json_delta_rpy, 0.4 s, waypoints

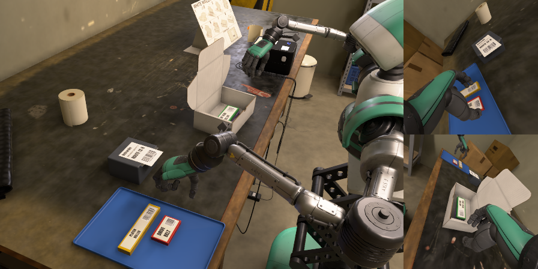R 473 -296 149, 6 11 -99, 46 88 12, 33, tips 15 23 125, 21 71 125, 4 71 125, -13 72 121, -27 73 109. L 510 400 108, 0 0 -100, -100 -2 0, 63, tips 15 -8 125, 24 -85 125, 6 -86 126, -10 -41 66, -21 -39 59. Base. Camera 259 981 748, 26 -77 -59, -93 -35 5

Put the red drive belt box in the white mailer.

{"right": {"position": {"x": 0.1, "y": 0.0, "z": 0.0}, "grip": 0.35, "thumb": {"thumb_x": 0.1, "thumb_y": -0.1, "thumb_z": 0.0}, "middle": {"middle_x": 0.0, "middle_y": 0.6, "middle_z": 0.0}, "little": {"little_x": -0.2, "little_y": -0.7, "little_z": 0.0}}, "left": {"position": {"x": -4.7, "y": 57.6, "z": -40.6}, "rotation": {"roll": -0.1, "pitch": 0.0, "yaw": 1.4}, "grip": 0.66, "thumb": {"thumb_x": 0.4, "thumb_y": 0.6, "thumb_z": 0.0}, "index": {"index_x": 0.0, "index_y": 0.1, "index_z": 0.0}, "middle": {"middle_x": 0.0, "middle_y": -0.2, "middle_z": 0.0}, "ring": {"ring_x": -0.1, "ring_y": -0.1, "ring_z": -0.5}, "little": {"little_x": -0.4, "little_y": 0.2, "little_z": -0.5}}, "base": {"forward": 0.0, "left": 0.1, "turn_left": 0.0}}
